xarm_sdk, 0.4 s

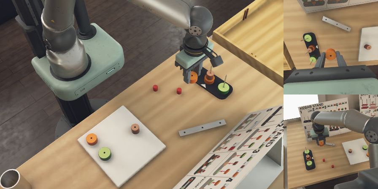R 487 214 975, 0 0 -100, 0 -100 0, 35. Camera 905 -278 1781, -48 33 -81, 65 76 -7
arm.set_servo_cartesian([486.6, 213.5, 974.6, 179.8, 0.1, 0.1])
arm.set_gripper_position(273)

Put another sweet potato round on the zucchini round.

arm.set_servo_cartesian([521.9, 305.2, 980.8, 179.9, -0.2, 0.0])
arm.set_gripper_position(248)
